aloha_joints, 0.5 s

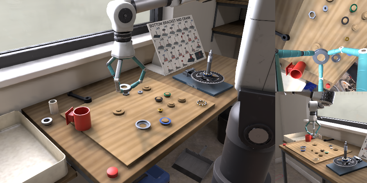R joints 59 64 -77 107 -107 80 65, 423 -276 110, 0 1 -100, -93 37 1, 48, tips 0 -30 172, 27 15 174, -27 15 174. Torso joints 500. Base. Camera 76 456 532, 33 -82 -46, -93 -37 0
[1.033, 1.125, -1.345, 1.872, -1.867, 1.389, 1.129, 0.27, 0.000, -0.030, 0.172, 0.027, 0.015, 0.174, -0.027, 0.015, 0.174, 0.500, 0.000, 0.000, 0.000]

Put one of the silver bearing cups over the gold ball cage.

[1.003, 1.397, -1.304, 1.884, -1.756, 1.323, 0.879, 0.19, 0.000, -0.026, 0.171, 0.021, 0.012, 0.172, -0.021, 0.012, 0.172, 0.500, 0.000, 0.000, 0.000]
